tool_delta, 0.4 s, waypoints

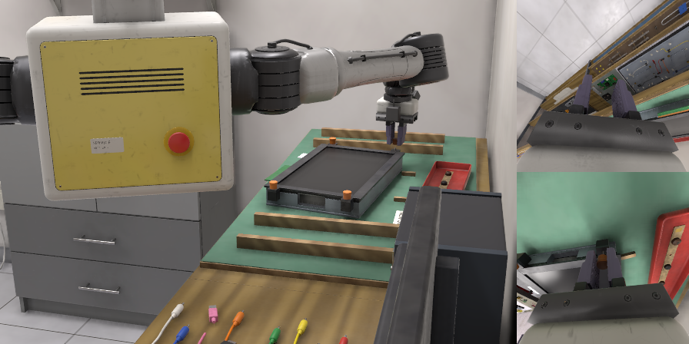R 343 496 1768, 0 100 0, 91 0 -43, 16. L -227 469 1601, 0 100 0, 91 0 42, 34. Base. Camera 586, -1 31 95, 100 2 0

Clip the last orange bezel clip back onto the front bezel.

R500500506500500500493 L500500500 B500500500
